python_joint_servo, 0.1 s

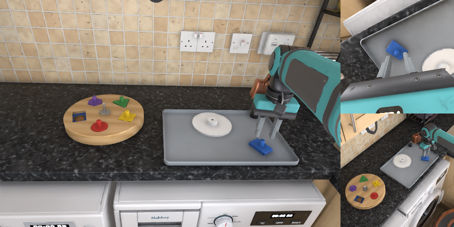R joints 16 -6 105 0 81 -5, 571 -144 64, 0 0 -100, 19 98 0, 32. Camera 49 201 476, 83 -8 -55, -7 -100 5
arm.servo_j([0.276, -0.111, 1.840, 0.003, 1.410, -0.084])
arm.gripper.move(0.032)

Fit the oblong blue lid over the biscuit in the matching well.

arm.servo_j([0.277, -0.111, 1.849, 0.003, 1.401, -0.084])
